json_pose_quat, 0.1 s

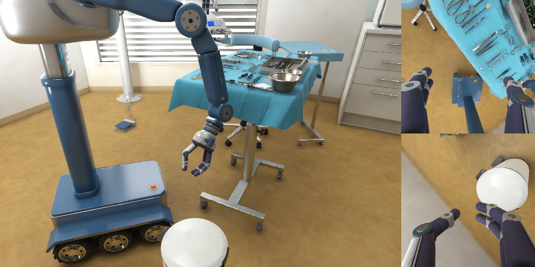R 338 -457 627, -58 -32 -75, 80 -2 -61, 28, tips 0 -23 146, 12 22 146, -12 22 146. L 643 222 1095, 8 -17 -98, 5 -98 18, 126, tips 0 75 145, 12 -74 147, -12 -74 147. Camera 154 -1164 1186, 26 83 -49, 95 -30 0
{"right": {"position": [0.338, -0.457, 0.627], "rotation": [0.114, -0.632, -0.689, 0.335], "gripper": 0.028, "thumb": [0.000, -0.023, 0.146], "index": [0.012, 0.022, 0.146], "middle": [-0.012, 0.022, 0.146]}, "left": {"position": [0.643, 0.222, 1.095], "rotation": [0.088, 0.995, 0.028, 0.036], "gripper": 0.126, "thumb": [0.000, 0.075, 0.145], "index": [0.012, -0.074, 0.147], "middle": [-0.012, -0.074, 0.147]}}

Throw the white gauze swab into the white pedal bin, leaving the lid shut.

{"right": {"position": [0.376, -0.455, 0.663], "rotation": [0.126, -0.648, -0.692, 0.293], "thumb": [0.000, -0.023, 0.145]}}
